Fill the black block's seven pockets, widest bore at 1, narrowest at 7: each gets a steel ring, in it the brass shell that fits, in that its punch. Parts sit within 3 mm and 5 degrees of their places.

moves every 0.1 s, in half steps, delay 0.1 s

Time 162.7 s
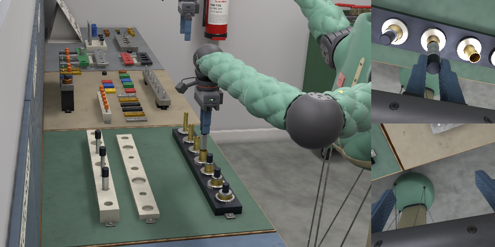C521 R508609758500600500487500599110e604535840 L524652632500600500479500598017e574596516

L504510498
L504518498
L502528498
L502538498
L502538500
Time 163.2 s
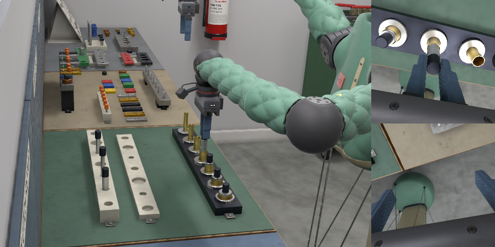C521 R508609758500600500487500599110e603535840 L524658631500600500479500598017e574600516

L502526500
L502512498
L502502498
hold
hold
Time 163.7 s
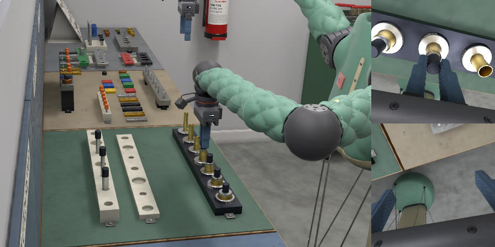C521 R508609758500600500487500599110e604535840 L524663632500600500479500598017e574602516

hold
L502498498502500500514
hold
hold
hold
hold
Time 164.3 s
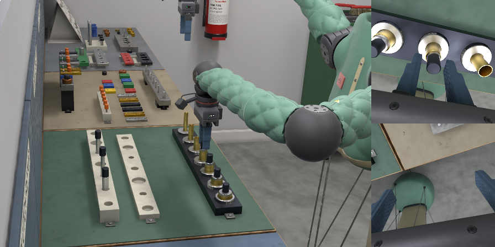C521 R508609758500600500487500599110e603535840 L524663632500600500479500598031e574603516

hold
hold
hold
L502496500
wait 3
L502482498
L502464498e496480506
L496440494
L486428486
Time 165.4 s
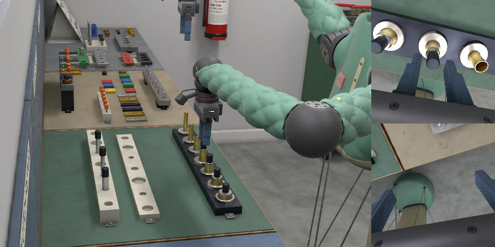C521 R508609757500600500487500599110e603534840 L523657631500600500479500598031e574599516

L463434467
L442454448
L428470436
L420480431e504494498
L418488429
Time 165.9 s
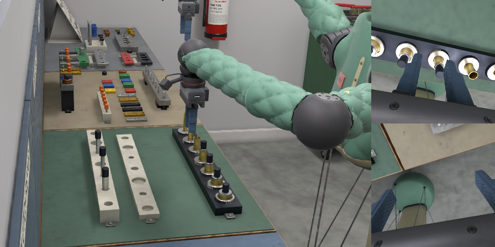C521 R508609757500600500487500599110e603535840 L508646619501600501479499598031e577595513

L416488429
L420492431
L418494429
L416498429
L416500429e481504515
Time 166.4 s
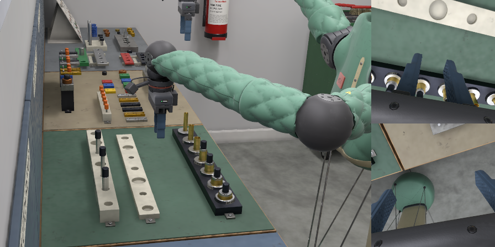C521 R508609758500600500487500599110e604535840 L486644601501600501479499598031e577596513

L416502429498500502500e475500521
L420502431
L418508431
L422514433
L434530444
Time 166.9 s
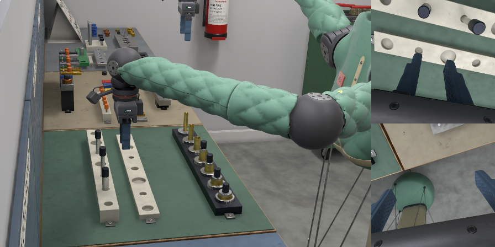C521 R508609758500600500487500599110e603534840 L465647583501600500479500598031e573597517

L449546456
L471560475
L490562490
L500548498
L502524500
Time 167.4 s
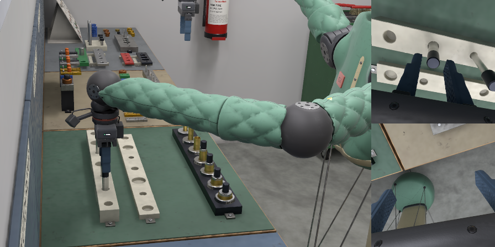C521 R508609757500600500487500599110e604534840 L457661577500600500479500598031e570603519

L504508500
hold
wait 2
L502496498500500500478
hold
hold
